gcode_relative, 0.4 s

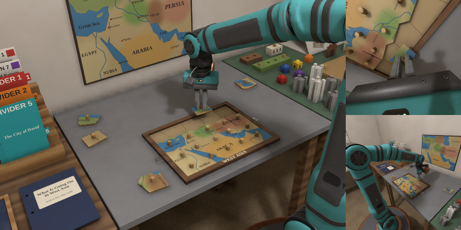R 478 246 62, 0 0 -100, 32 95 0, 10. Camera -534 419 702, 83 -6 -55, -11 -99 -6

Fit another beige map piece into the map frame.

G91 G1 X-37.1 Y67.2 Z-0.2 A-0.2 B0.2 C-36.2 S0.5
